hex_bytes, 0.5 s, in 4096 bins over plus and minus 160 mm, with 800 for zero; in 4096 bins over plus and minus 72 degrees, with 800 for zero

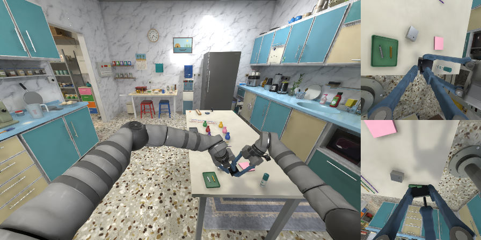R 316 551 513, -42 90 12, 16 20 -97, 39. L 273 521 493, 49 83 26, 86 -50 -1, 18. Camera 1461, 0 41 91, 100 0 0

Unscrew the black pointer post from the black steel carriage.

800800800800800800C2F8008017FE7F87F3A98FFF
